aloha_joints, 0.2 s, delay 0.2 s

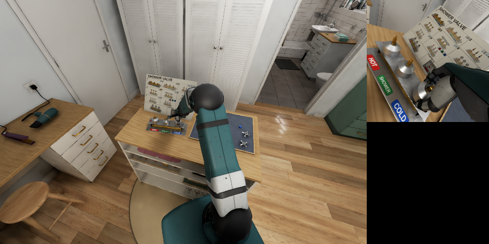R joints 2 44 96 3 6, 680 -4 80, 2 7 -100, 99 -13 1, 44, tips 15 16 125, 24 74 125, 7 75 126. Torso joints 659. Base. Head -16 46. Camera -8 150 775, 68 -19 -71, -28 -96 0
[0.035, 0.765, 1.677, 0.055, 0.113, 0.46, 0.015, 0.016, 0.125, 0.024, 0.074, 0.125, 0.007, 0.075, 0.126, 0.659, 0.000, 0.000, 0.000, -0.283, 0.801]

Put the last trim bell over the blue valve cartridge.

[0.035, 0.785, 1.674, 0.036, 0.113, 0.45, 0.015, 0.015, 0.125, 0.024, 0.075, 0.125, 0.006, 0.076, 0.126, 0.659, 0.000, 0.000, 0.000, -0.283, 0.801]
